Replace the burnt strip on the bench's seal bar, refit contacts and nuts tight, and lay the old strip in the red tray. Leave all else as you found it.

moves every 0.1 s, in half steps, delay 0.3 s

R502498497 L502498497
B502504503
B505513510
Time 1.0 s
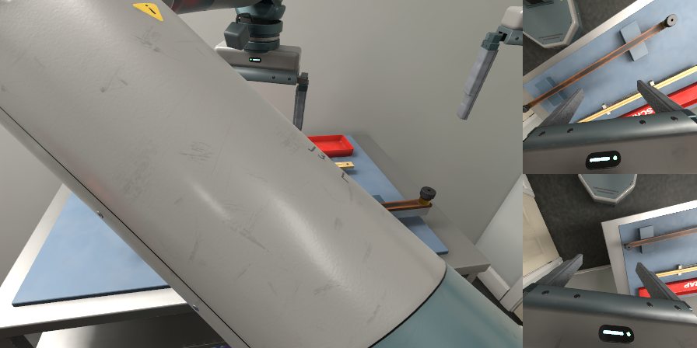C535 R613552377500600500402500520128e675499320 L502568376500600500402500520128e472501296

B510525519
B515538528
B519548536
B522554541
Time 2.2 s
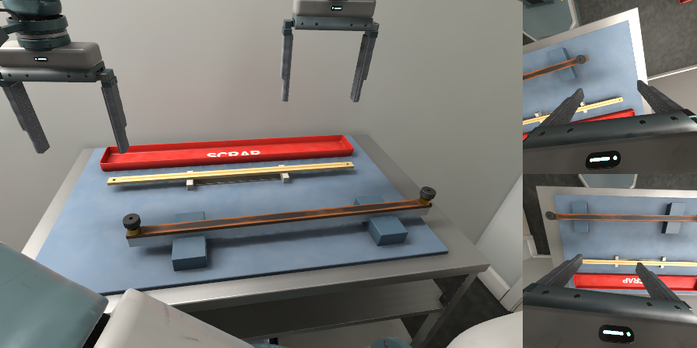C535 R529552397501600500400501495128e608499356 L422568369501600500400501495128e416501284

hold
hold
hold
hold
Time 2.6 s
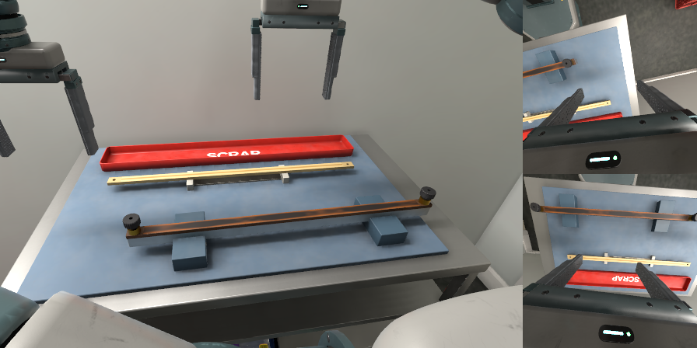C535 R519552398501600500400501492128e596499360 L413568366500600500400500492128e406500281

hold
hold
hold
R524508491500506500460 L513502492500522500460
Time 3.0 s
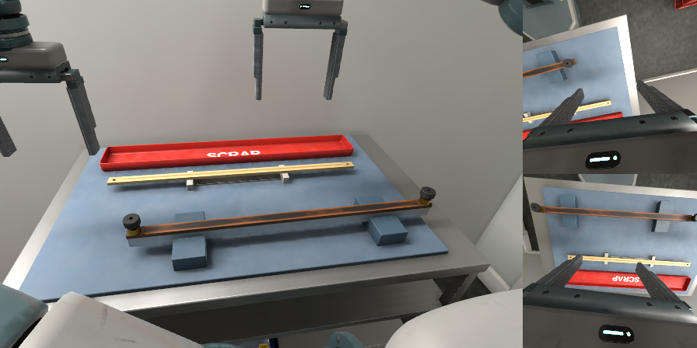C535 R520552398500600500400500492128e595499360 L414568366500600500400500492128e407501281

R546522485500512500460 L523510490500548500460
R578536476502522501460 L536520482500580500460
R603546470502526501460e617496511 L547522481502602501460
R617550466499530502462e628496504 L554526476502616501500
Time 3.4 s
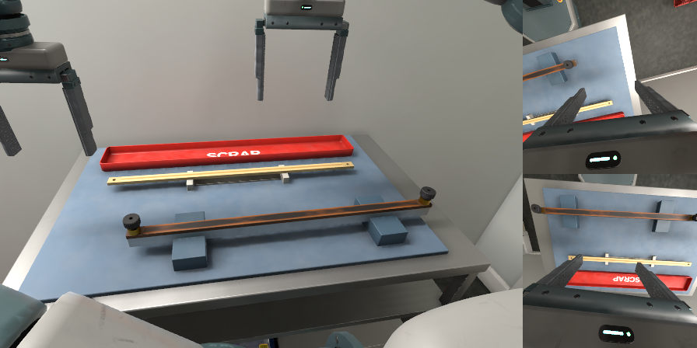C535 R522553397500600500400500494110e596499360 L415569366500600500400500499101e406501281

R622554462497532500500 L557528475500620500500
R621554464497534500500 L555530474500624500500
R622554465498534499500 L555530474500624500500
R622554465498532499500e618512484 L557528475500624500500
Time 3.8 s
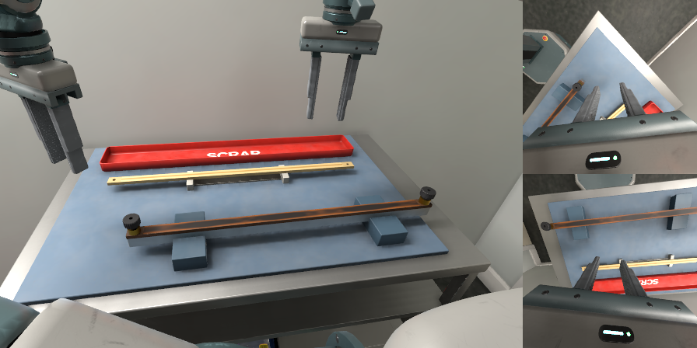C535 R539561393500600501400500510048e616498362 L423573363499600500418499557047e403506280

R621554464500532500500e615512477 L557528475500624500500
R621554464500532500500e613516473 L557528475500624500500
R621556464498534499500e610522471 L557528475498624499500
R621556464498532499500e608526467 L557528475498624499500
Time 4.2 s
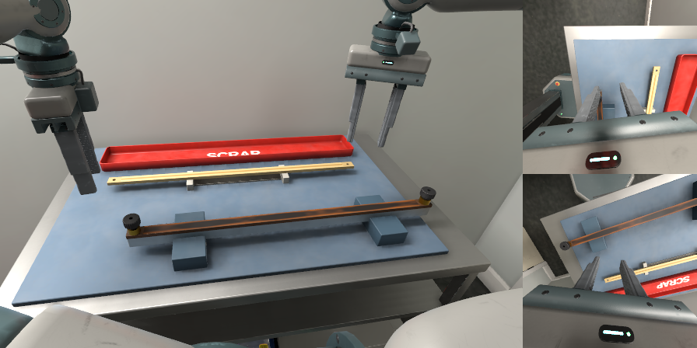C535 R560571387500600501405500530048e638499360 L432579359499600500479500598047e400511279

R615552467497532500500e603528463 L554528476500620500500
R597544471498526499500 L546524479500600500500
R575532477498520499500 L535516484500576500500
R546520485500512500500 L521508489498548499500
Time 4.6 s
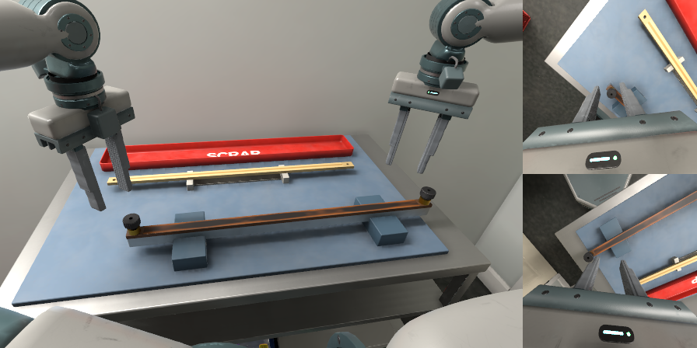C535 R581581380500600501412499548048e659502354 L442584355500600500552500585047e399515281

R524510491500506500500 L510504493500524497500
L505502496501510498500
hold
R501498498 L501498498500500500500
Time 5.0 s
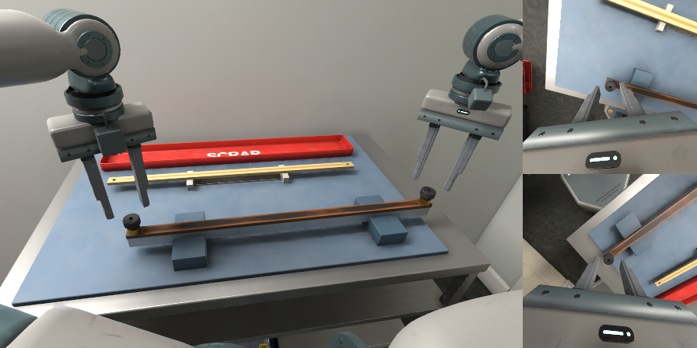C535 R593587377499600500419499558048e672506348 L447587352499600500584501555047e399517282

hold
hold
hold
hold
